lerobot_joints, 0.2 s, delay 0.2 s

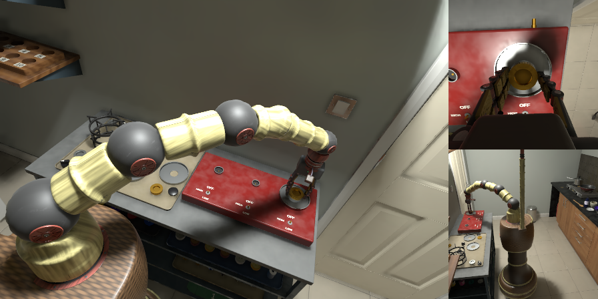R joints 47 59 15 44 0 61 -45, 579 -595 106, 0 0 -100, -4 -100 0, 58. Torso joints 304. Base. Camera -166 -377 912, 72 11 -68, 28 -95 14
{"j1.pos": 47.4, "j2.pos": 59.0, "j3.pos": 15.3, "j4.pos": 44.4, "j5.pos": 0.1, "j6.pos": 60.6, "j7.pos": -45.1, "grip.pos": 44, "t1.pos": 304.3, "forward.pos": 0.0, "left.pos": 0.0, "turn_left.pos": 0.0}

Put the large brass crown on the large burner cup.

{"j1.pos": 47.4, "j2.pos": 59.1, "j3.pos": 15.3, "j4.pos": 44.4, "j5.pos": 0.1, "j6.pos": 60.5, "j7.pos": -45.1, "grip.pos": 54, "t1.pos": 304.3, "forward.pos": 0.0, "left.pos": 0.0, "turn_left.pos": 0.0}
